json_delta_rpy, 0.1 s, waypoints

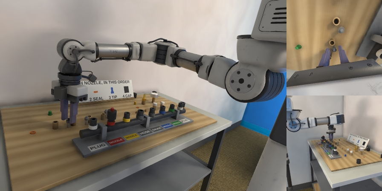R 624 351 48, 0 0 -100, -88 -48 0, 27. Base. Camera 76 496 312, 74 -61 -28, -60 -79 14

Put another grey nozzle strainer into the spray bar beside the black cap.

{"arm": {"position": {"x": 0.6, "y": -0.7, "z": -2.0}, "grip": 0.10}, "base": {"forward": -0.1, "left": -0.1, "turn_left": 0.0}}
